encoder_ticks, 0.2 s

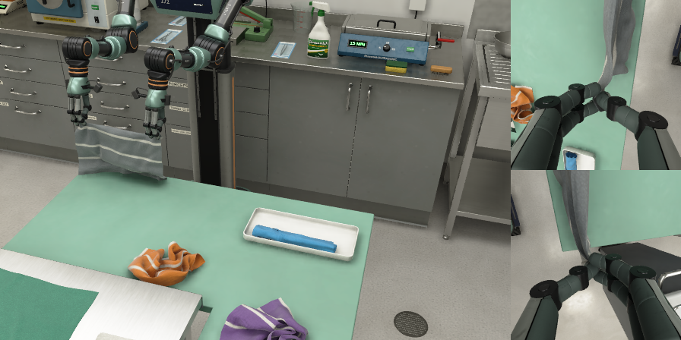R joints 41 -12 70 -8 -96 4, 665 -136 1047, 25 4 -97, 97 0 25, 0, tips 0 -6 145, 12 1 145, -12 3 147. L joints 41 -12 69 -9 -96 4, 667 131 1047, 25 -3 -97, -97 1 -25, 0, tips 0 9 144, 12 -2 145, -12 -2 144. Torso joints 860. Base. Camera 1975 881 1884, -80 -25 -55, -31 95 1
2513,1915,2839,1953,957,2097,0,0,-6,145,12,1,145,-12,3,147,2516,1908,2833,1945,961,2097,0,0,9,144,12,-2,145,-12,-2,144,860,0,0,2048

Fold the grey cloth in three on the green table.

2509,1920,2792,1953,1040,2100,0,0,19,129,12,-15,136,-12,-18,135,2512,1915,2787,1950,1041,2101,0,0,-12,132,12,15,136,-12,11,137,860,0,0,2048
